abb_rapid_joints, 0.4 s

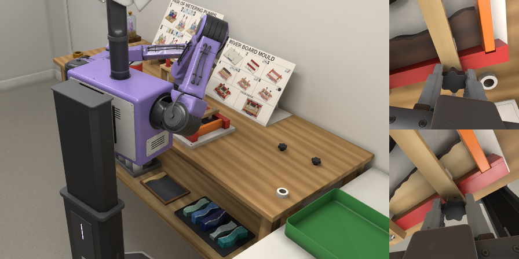R joints 147 -2 43 116 -19 -49 111, 367 -4 93, 0 1 -100, -57 -82 0, 34. L joints 84 24 99 76 -58 -116 -128, 576 94 92, 0 0 -100, 63 78 0, 34. Torso joints 746. Base. Camera -837 -976 958, 69 51 -51, 62 -79 4
T_ROB_R: MoveAbsJ [146.7,-1.7,43.4,115.9,-18.9,-49.0,111.3], vmax, fine, tool0;
T_ROB_R: g_MoveTo 33.7;
T_ROB_L: MoveAbsJ [84.0,23.8,98.5,75.9,-57.8,-116.4,-128.5], vmax, fine, tool0;
T_ROB_L: g_MoveTo 33.7;
Set_torso [746.5];
Set_base [0.0,0.0,0.0];

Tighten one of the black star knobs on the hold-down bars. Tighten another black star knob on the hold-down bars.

T_ROB_R: MoveAbsJ [154.5,-10.9,38.6,115.9,-1.2,-44.5,142.1], vmax, fine, tool0;
T_ROB_R: g_MoveTo 0.0;
T_ROB_L: MoveAbsJ [79.1,22.6,105.8,75.5,-60.6,-122.4,-172.5], vmax, fine, tool0;
T_ROB_L: g_MoveTo 0.0;
